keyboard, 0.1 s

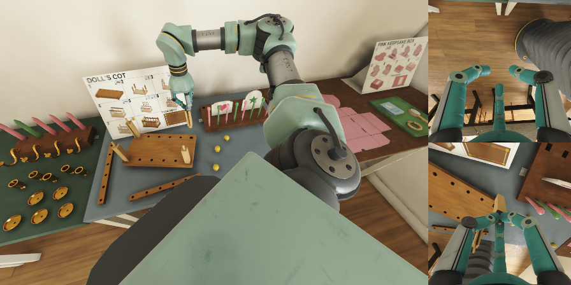R -118 408 484, 1 100 1, 100 -1 0, 2, tips 0 -8 146, 8 5 145, -9 5 146. L -482 283 -118, 0 100 0, 70 0 72, 38, tips 0 27 147, 23 -14 147, -23 -13 147. Base. Head -46 54. Camera 607, 0 81 58, 100 0 0

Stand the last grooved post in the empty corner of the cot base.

R> d1 f3 s12 x2 index 1 0 1 middle 0 0 1
